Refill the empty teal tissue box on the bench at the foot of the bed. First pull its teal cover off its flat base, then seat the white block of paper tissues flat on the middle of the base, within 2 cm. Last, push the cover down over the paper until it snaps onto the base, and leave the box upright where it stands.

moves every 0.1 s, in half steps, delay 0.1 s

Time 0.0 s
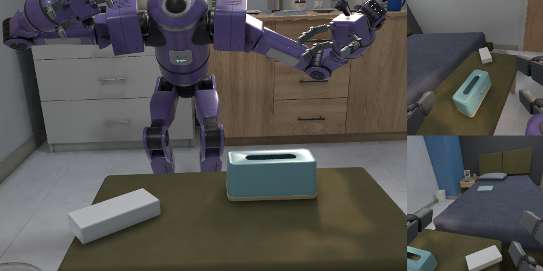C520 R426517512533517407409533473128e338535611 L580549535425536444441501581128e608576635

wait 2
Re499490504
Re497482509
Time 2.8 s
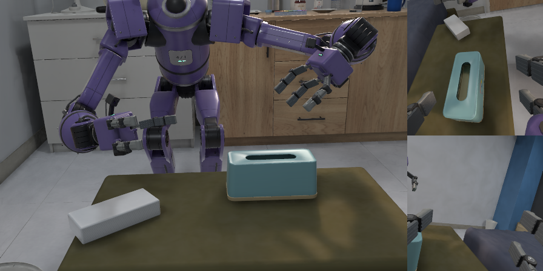C520 R475580471587482454452491412128e388601575 L556579505429568482479504598128e607558596

R540542515512482532500 L476536472503510491500
R537538518514482531500 L478536471503510489500
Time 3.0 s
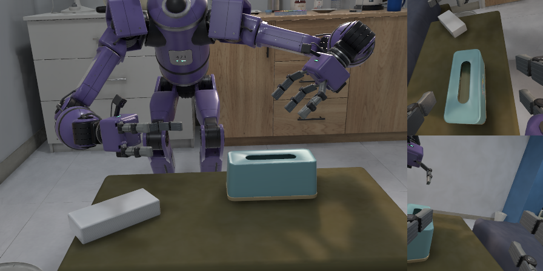C520 R478584472591492458458491410128e387598573 L554582503431571485483504598128e606558594

R532534521515482529500 L476534472503510489500
R531532524517482528500 L476534472503510489500
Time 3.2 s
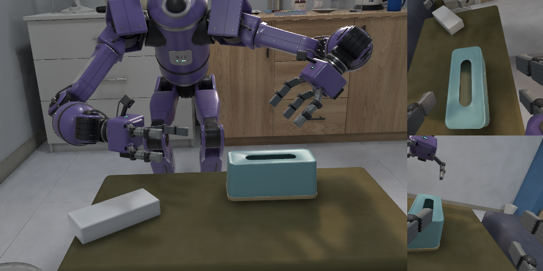C520 R484589475594507466467491406128e383590567 L551587499434574490488503599128e602560585

R533532523517482528500 L477534474503508491500
R533530523517482528500 L480530477501508491500
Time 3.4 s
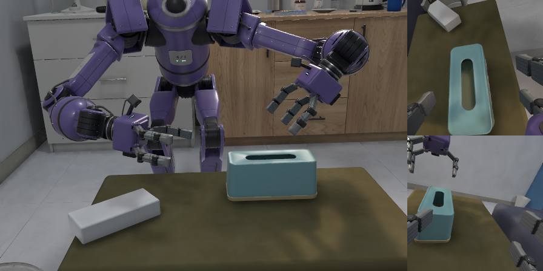C520 R487593477595519474474494404128e383584563 L548591496436577494492502600128e598562580

R528526521517484526500 L486524481502506493500
R520518517513486521500 L490516488501504496500
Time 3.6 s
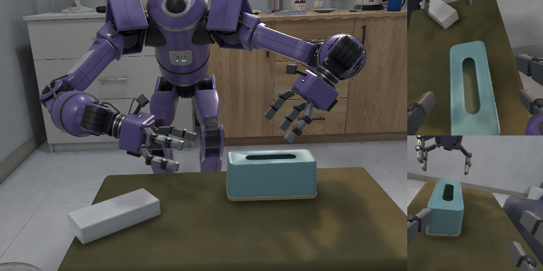C520 R491596480594530481481498402128e384579559 L546594494438579496495501600128e595563577

R512510511508492512500e512488486 L496508493
R504504507504496505500 L499504498499500498500
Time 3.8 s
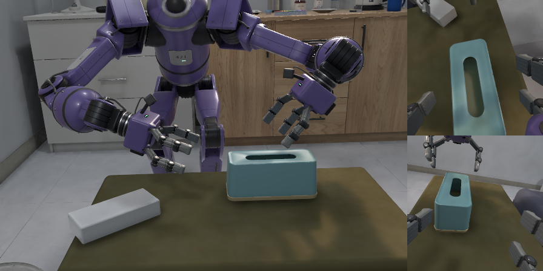C520 R492598481592537487485502401128e386578557 L545595492439579498497501600128e594563576

L500500500
hold
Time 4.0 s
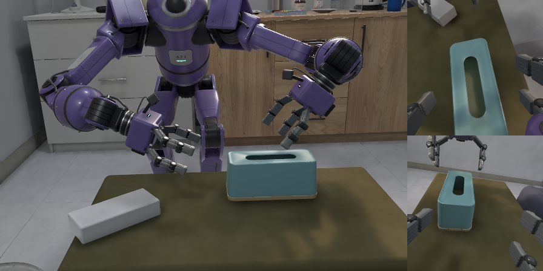C520 R493598482592538488486502401128e386578557 L545595492440580498497501600128e594563576

hold
R508502504506498505500 L497504497
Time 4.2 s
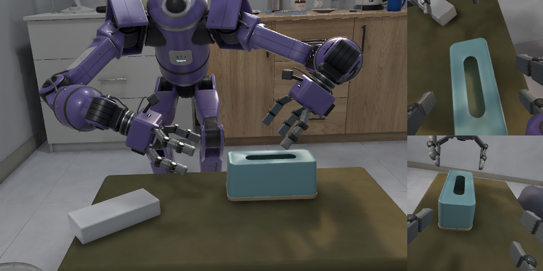C520 R493598482592538488486502401128e386578557 L545595492440580497497501600128e594563576

R514508512509494510500 L496508495501502497500
R521516519514488517500 L496510493
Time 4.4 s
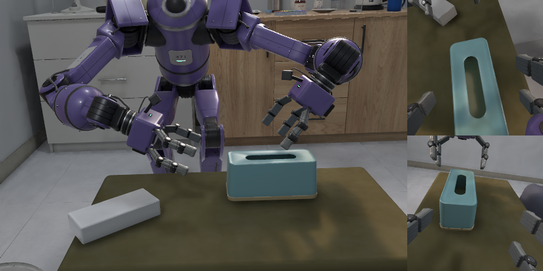C520 R494598483591540490488505401128e386577556 L545596492440580498497501600128e594563575

R525522526519484521500 L494506494501502497500
R527520525520484523500 L497504497
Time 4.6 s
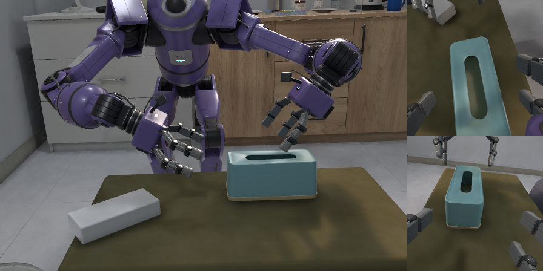C520 R497601486587549500494512401128e391573552 L544597491441581499498500600128e593563574

R525520526518484524500 L499502498
R517516520514488519500
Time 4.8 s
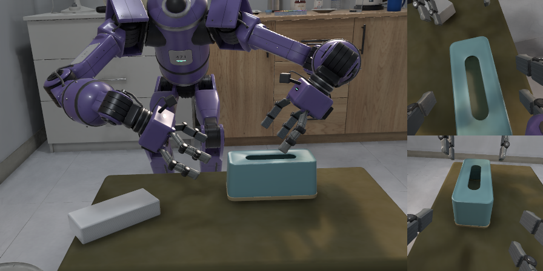C520 R499603488584554507497517401128e393572550 L544597491441581499498500600128e592563573

R511510513510492512500
hold
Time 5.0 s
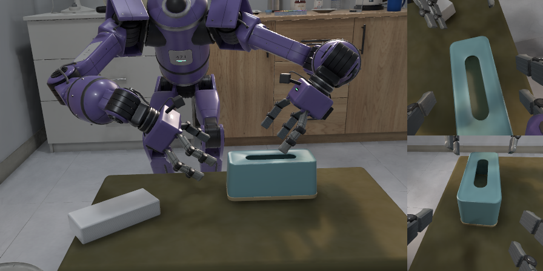C520 R501605490579559514500522403128e398569547 L544597491441581499498500600128e592563573

R503500501501498502500
hold
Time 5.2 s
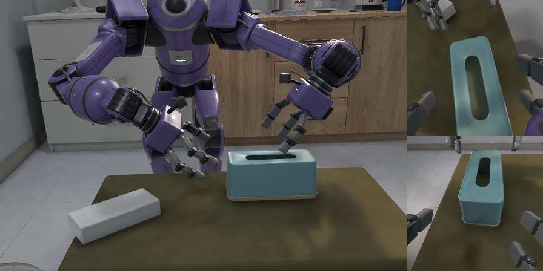C520 R501605490579560515501523403128e398569546 L544597491441581499498500600128e592563573

hold
R515510500 L494516500
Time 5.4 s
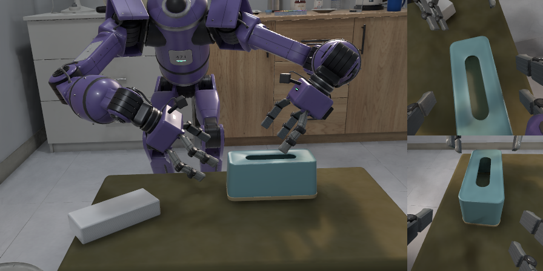C520 R501605490579560515501523403128e399568546 L544597491441581499498500600128e592563573

R529520499 L487532498498502501495
R546532498 L482550497
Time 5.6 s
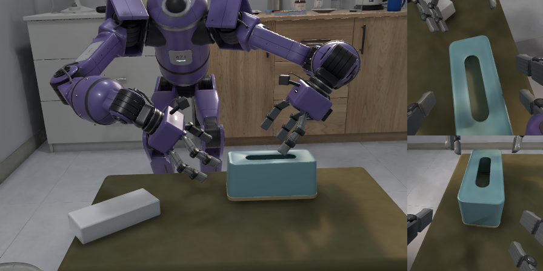C520 R504607491579560515501523403128e401570546 L543601491441581499499500600128e592565573

R551538496 L482558497500500500491
R554538498498500501500 L482558497
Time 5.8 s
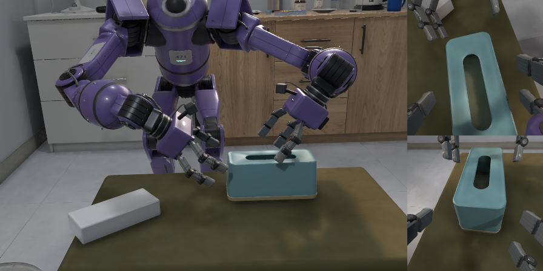C520 R510611490579560515501523403128e407571545 L541607490441581499499500600128e590568573

R548534499 L485550498500500500488
R542530501 L488540502
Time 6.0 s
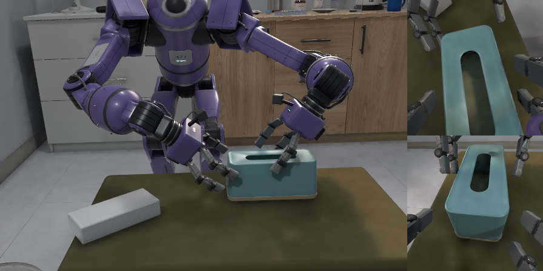C520 R514614490579560515502523403128e409572545 L539612490441581499499500600119e590570573

R540528500 L492530501
R534524500 L496516499
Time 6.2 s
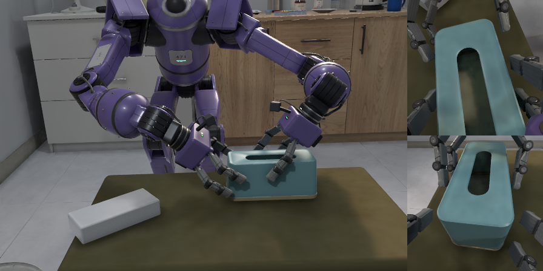C520 R520618490579560515501522403128e416574544 L538616490441581499499500600116e588572573

R525518500
R513510500
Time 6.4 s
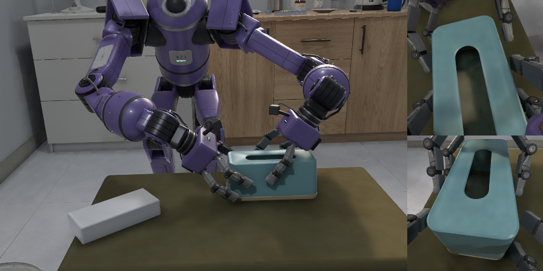C520 R523620490579560515501522403128e419575544 L538617490441581499499500600116e588573573

hold
R499500498 L500500500
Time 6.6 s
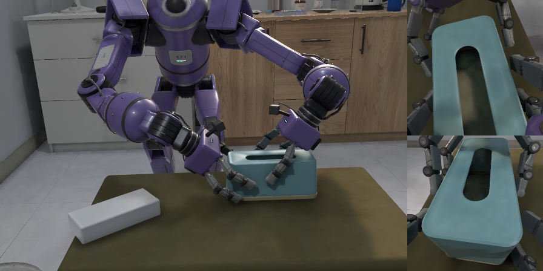C520 R524621490579560515501522403128e419575544 L538617490441581499499500600116e588573573

L500500500500500500466
hold
hold
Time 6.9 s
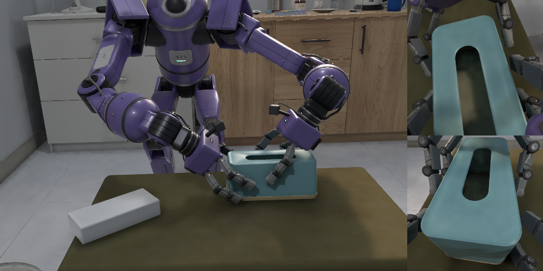C520 R524621490579560515501522403128e420575544 L538617490441581499499500600116e588573574

hold
hold
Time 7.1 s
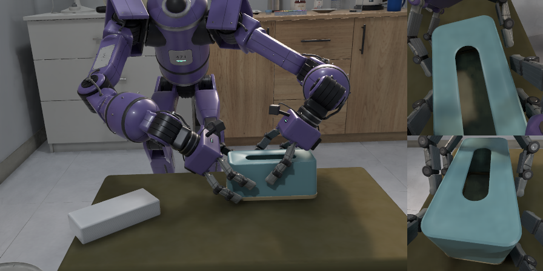C520 R524621490579560515501522402128e419575544 L538617490441581499499500600116e588573574

hold
hold
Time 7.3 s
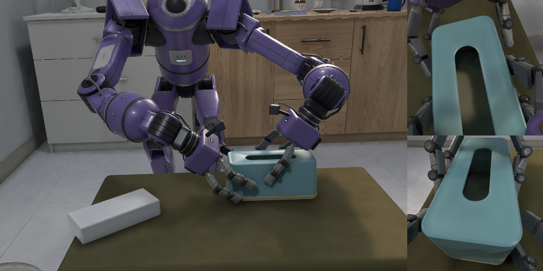C520 R524621490579560515501522402128e419575544 L538617490441581499499500600099e588573573

hold
hold
hold
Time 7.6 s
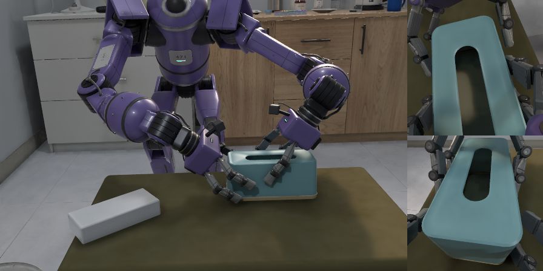C520 R524621490579560515501522402128e419575544 L538617490441581499499500600099e588573573

R500502500504500501500
R499504503508500499500
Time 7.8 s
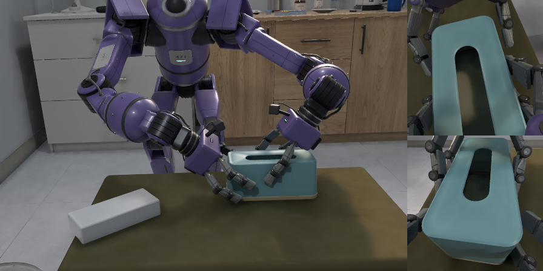C520 R523621490578560515501523403128e420575544 L538617490441581499499500600099e588573573

R501502508508500499500
R500504515
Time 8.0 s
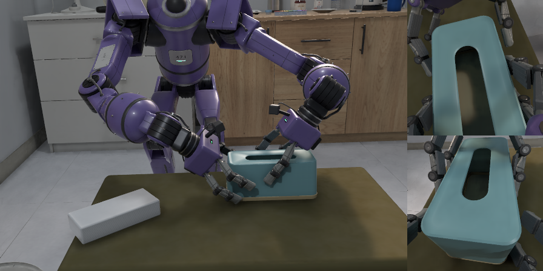C520 R523621490579559516501525403128e420575544 L538617490441581499499500600099e588573573

R501506516
R501506516
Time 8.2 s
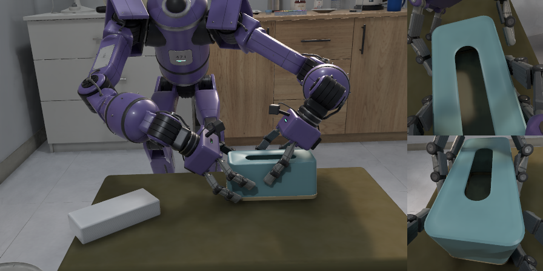C520 R523621492579560516501525403128e419575544 L538617490441581500500500600099e588573573

R500506515504500501500 L499494498
L499486496
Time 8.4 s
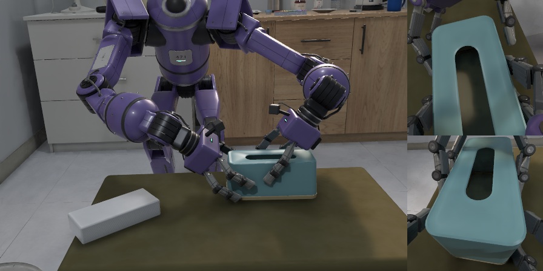C520 R523621492579560516501525403128e418576545 L538617491441581501501499600099e588572573

L500476494
R501504504504500499500 L501468496
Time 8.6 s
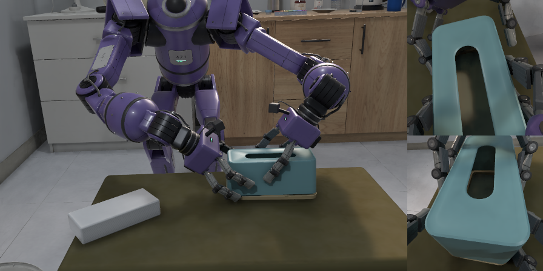C520 R523621493578560516501525403128e418576545 L538615490441581501500499600099e588572573

R496500495499500498500 L499464498
R491492486494500500500 L502464499
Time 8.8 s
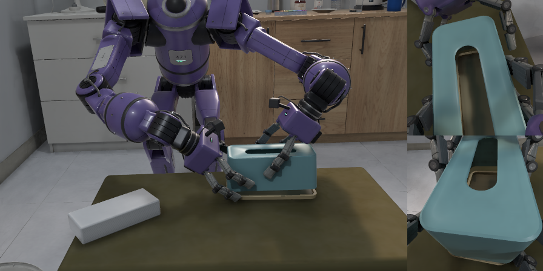C520 R523621492579559516501525403128e418576545 L538611490441581499499500600099e589570573

R479480486493500504500 L508462499
R468466493494498506500 L516460499
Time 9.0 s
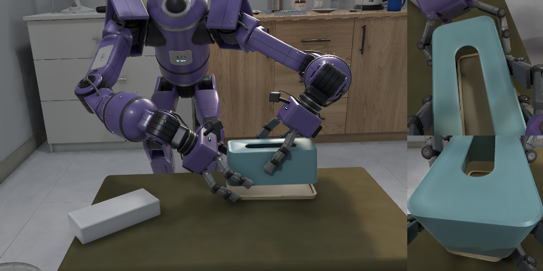C520 R521619491578561514501522402128e416574544 L539607490441581499499500600099e590569573

R453454498493498511500 L527458500
R445448499493498513500 L537458499
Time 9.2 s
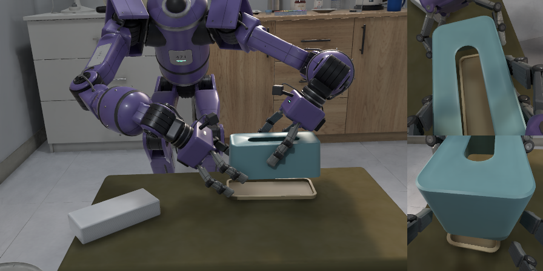C520 R516614490576564513500519402128e411571543 L541602490441581499499500600099e591566573

R446450496493498511500 L544466501
R453456496495496510500 L542476501
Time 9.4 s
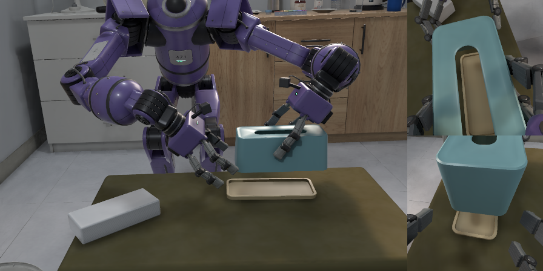C520 R510608490573568511500516401128e406566543 L546598490441581499499500600099e592564573

R466466498496498508500 L534484500
R479478498497498505500 L523490499
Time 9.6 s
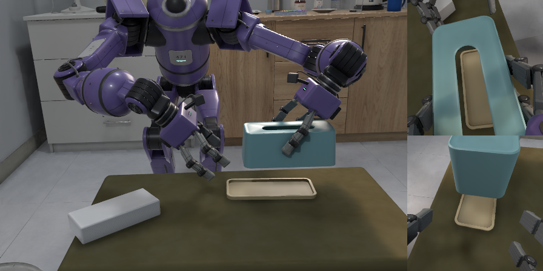C520 R506604490570570510500514401128e402563543 L550596490441581499499500600099e593562573

R489490499 L512496498
L504498499
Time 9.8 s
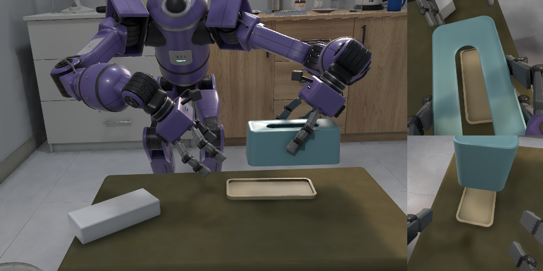C520 R505603490570571510501514401128e402562543 L551596490441581499499500600099e593562573

R500500500500500500500
hold
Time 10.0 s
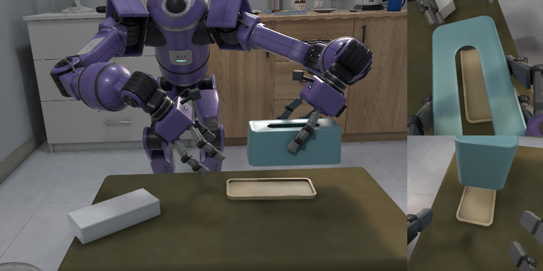C520 R504603489570571511501514401128e402562543 L552596490441581499499500600099e593562573

R500500500500502500500 L503500501
R495502497501508502500 L511498501
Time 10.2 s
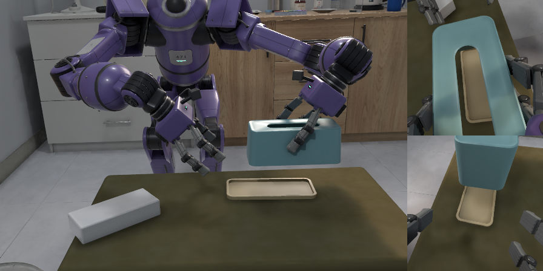C520 R505603489570571510500514401128e402562543 L552596490441581499499500600099e593562573

R487502493503514501500 L521496502
R482500489503522503500 L537494503
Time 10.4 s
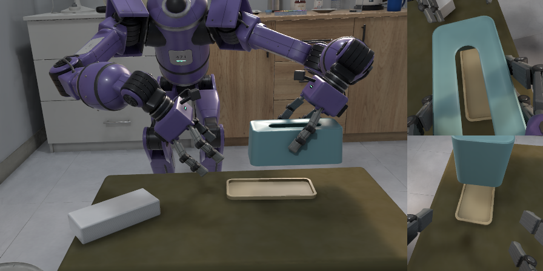C520 R503603489570572507495515401128e400562543 L554595490441581499499500600099e593561574

R477500486503530503500 L550494505500502500500
R474500485506534505500 L560492504
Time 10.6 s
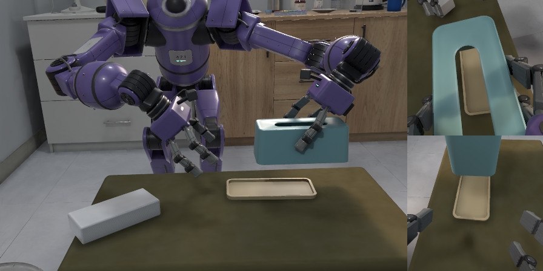C520 R501603487569573500484516403128e396561544 L559595491441580500500500600099e594560574

R472500484506536505500 L566492504e509476501
R472498484506536505500 L569492506500502500500
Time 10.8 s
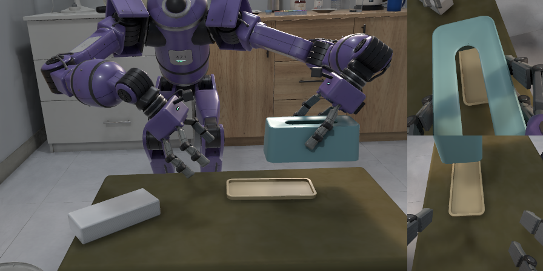C520 R498603485567574492470518406128e393559545 L567594491440580500500500600099e595558574

R472500484506536505500 L567490506
R472502484506536505500 L558494505501502497500
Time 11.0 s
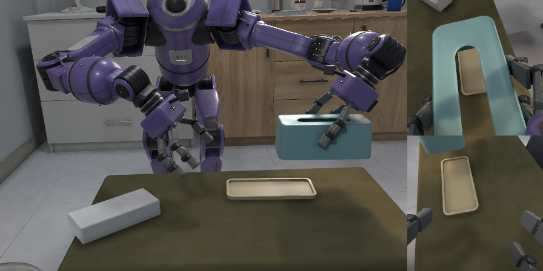C520 R495603483564575485457519412128e390558546 L574593492440580500501501600099e595556574

R472500484504534505500 L547496504
R472500484504534505500 L534496502
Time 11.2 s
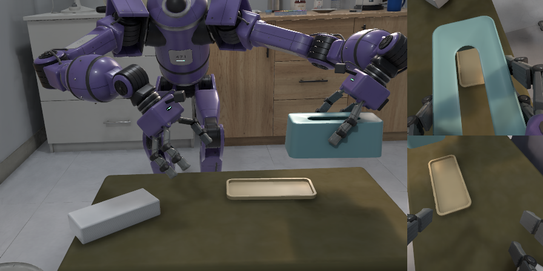C520 R492603482561577479448520417128e388557547 L579593493440580501502500600099e595555573

R472500484505536503500 L523496501
R472502484506536505500e488482502 L511498501
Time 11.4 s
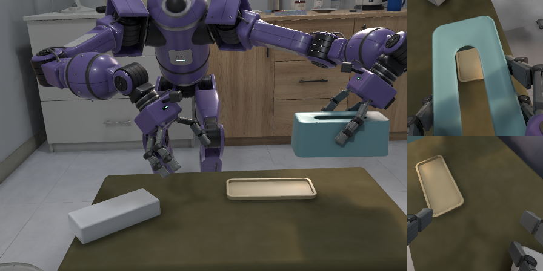C520 R488603480555578471434520428128e386555547 L582592493441580501502500600099e595553572

R472502484506536505500
R472498484506536505500
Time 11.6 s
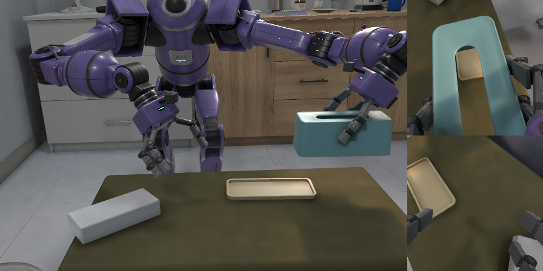C520 R485603478550580465424520438128e385553547 L583592493441581501502500600099e595553572

R470500486506536505500
R472500484504536505500
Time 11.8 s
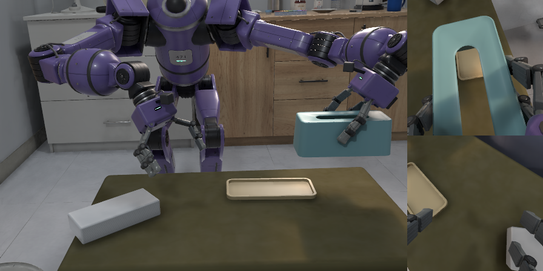C520 R482603476543581461416520450128e385552547 L583592493441581501502500600099e595553572

R472502484504534505500
R472502486506534505500
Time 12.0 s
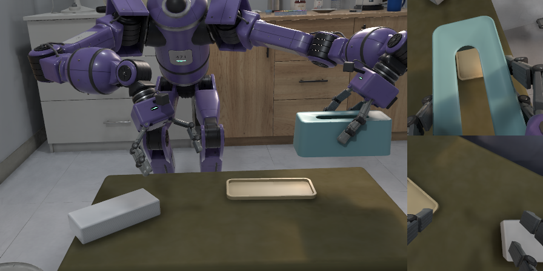C520 R479603474536582457410520462128e385552547 L583592493441581501502500600099e595553572

R470500486506536505500
R472500484506536506500
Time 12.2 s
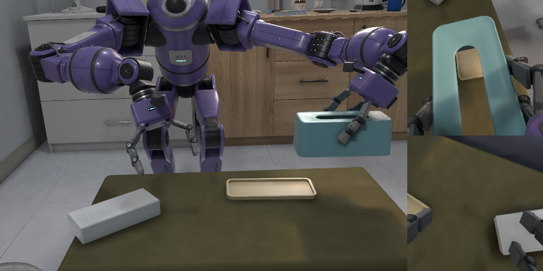C520 R476604473529584454405519475128e386552546 L583592493441581501502500600099e595553572

R472500484506536506500
R472500486504536505500
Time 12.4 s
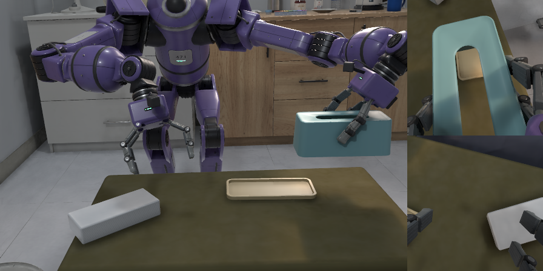C520 R472604471520586453402517489128e388551545 L583592493441581501502500600099e595553572

R470500486504536505500
R470502484506536505500e521488487
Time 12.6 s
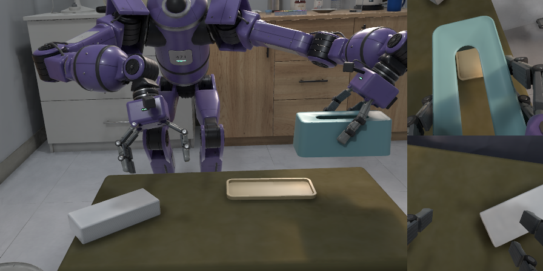C520 R469604469512587452401516503128e390551544 L583592493441581501502500600099e595553572

R472502484506536505500e523490486
R470502486504536507500
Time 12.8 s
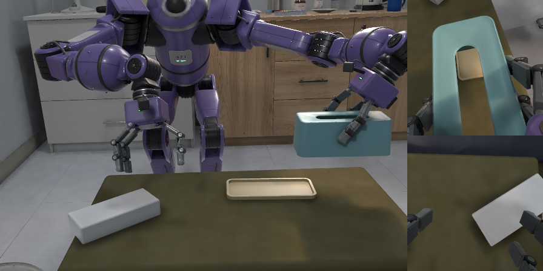C520 R466604467504588453402514517128e393550543 L583592493441581501502500600099e595553572

R470502486504534507500 L500498500
R472502486506534505500
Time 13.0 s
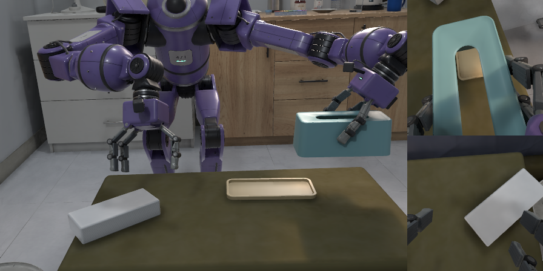C520 R463604466498589454405512527128e394550542 L583592493441581501502500600099e595553572

R470504484506536505500
R470508484504536505500
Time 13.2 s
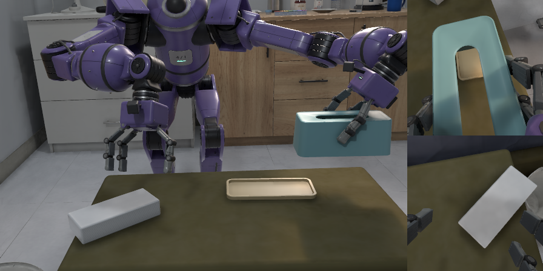C520 R459605464489590457410509543128e398550541 L583592493441581501502500600099e595553572

R470510484504536505500
R470512486506536505500
